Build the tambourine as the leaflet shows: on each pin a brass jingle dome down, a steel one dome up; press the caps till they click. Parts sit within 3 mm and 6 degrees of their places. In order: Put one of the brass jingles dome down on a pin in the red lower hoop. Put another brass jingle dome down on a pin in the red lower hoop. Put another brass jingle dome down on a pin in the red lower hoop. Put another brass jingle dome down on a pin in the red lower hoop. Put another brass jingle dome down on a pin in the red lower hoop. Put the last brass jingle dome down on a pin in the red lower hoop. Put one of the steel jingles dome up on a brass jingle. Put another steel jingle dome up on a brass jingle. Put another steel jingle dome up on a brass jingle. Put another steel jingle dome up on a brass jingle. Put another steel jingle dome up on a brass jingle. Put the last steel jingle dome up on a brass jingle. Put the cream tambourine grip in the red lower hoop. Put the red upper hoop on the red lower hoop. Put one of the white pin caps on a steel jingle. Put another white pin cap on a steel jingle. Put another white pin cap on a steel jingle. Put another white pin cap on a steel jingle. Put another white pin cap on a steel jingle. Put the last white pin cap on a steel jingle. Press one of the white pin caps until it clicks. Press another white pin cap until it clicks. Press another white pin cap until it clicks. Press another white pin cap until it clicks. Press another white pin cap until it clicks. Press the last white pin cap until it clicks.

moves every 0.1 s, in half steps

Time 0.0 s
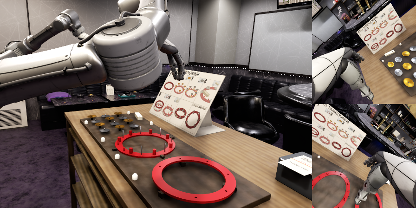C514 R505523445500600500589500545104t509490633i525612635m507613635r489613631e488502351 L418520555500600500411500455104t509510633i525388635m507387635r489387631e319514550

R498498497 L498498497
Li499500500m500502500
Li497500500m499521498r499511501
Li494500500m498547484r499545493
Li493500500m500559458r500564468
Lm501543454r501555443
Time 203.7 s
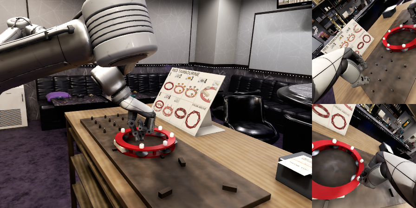C514 R490572429500600500599500512000t517540634i520552635m506547574r489545565e485493346 L442546519501600500400501491027t515471634i525428635m506428635r489456571e332484544

hold
hold
hold
hold
hold
R499498496 L499496496
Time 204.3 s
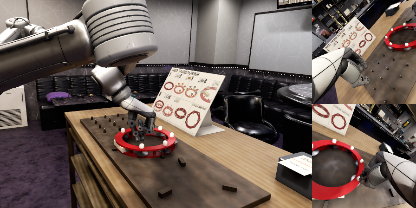C514 R490572429500600500599500512000t517540634i520553635m506547574r489545565e485493346 L441546520500600500401500488027t515471634i525428635m506428635r489456571e331484544

L501496494
hold
R500500497
hold
hold
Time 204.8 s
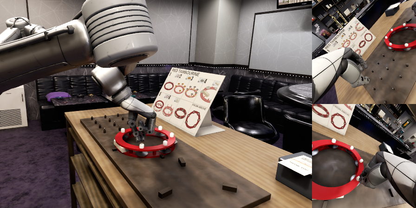C514 R490573429500600500599500512000t517540634i520553635m506547574r489545565e485494345 L441546520500600500401500488027t515471634i525428635m506428635r489456571e331484544

R498504497
R496510495
R498512497
R499512498i500503500
R499512498i500503500
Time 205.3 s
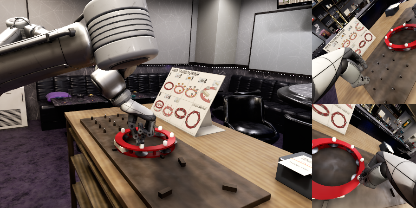C514 R490575428500600500599500512000t517540634i520553635m506547574r489545565e485495346 L441546520500600500401500488027t515471634i525428635m506428635r489456571e331484544

R498516497t501503499i500503500
R498520497i500503500
R498524497i500503500
R498526497
L502500499
hold
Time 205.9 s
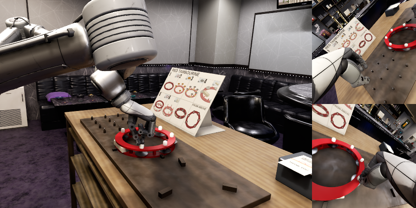C514 R490575428501600501599499512000t517539634i520551634m506547574r489545565e486495346 L441546520500600500401500488027t515471634i525428635m506428635r489456571e332484544

hold
R494508495
R494494495t501504498i500505501
R495492496
hold
